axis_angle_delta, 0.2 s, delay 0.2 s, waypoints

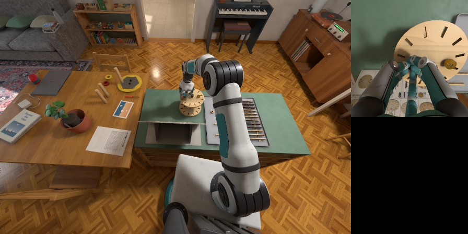R 660 260 178, 1 1 -100, -70 -72 -1, 8, tips 0 -12 147, 13 -14 148, 12 1 142, 3 12 143, -12 -2 147. Base. Camera 7 205 934, 50 10 -86, 20 -98 0

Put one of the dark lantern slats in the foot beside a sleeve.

position: -0.1 -0.5 2.8; rotation: -0.70 0.54 -0.46 0.6; gripper: 1.8; thumb: 0.0 -0.5 -0.1; index: 6.6 -1.6 0.1; middle: 0.4 0.9 0.3; ring: -0.6 0.5 0.2; little: -6.8 -2.3 0.3
base: 0.0 0.0 -0.1
